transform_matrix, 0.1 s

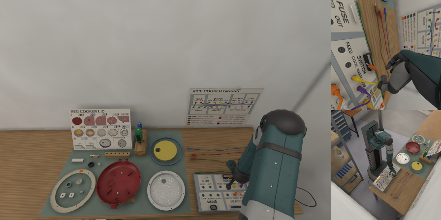R 491 -185 91, 6 -54 -84, 93 33 -15, 12, tips 17 28 107, 17 66 108, 6 43 74. Base. Camera 24 182 959, 74 8 -66, 10 -99 0
matrix: -0.359 0.931 0.061 0.491 0.770 0.333 -0.544 -0.185 -0.527 -0.149 -0.837 0.091; gripper: 0.012; thumb: 0.017 0.028 0.107; index: 0.017 0.066 0.108; middle: 0.006 0.043 0.074
base: 0.000 0.000 0.000

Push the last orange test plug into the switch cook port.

matrix: -0.431 0.899 0.077 0.491 0.718 0.394 -0.574 -0.180 -0.547 -0.192 -0.815 0.063
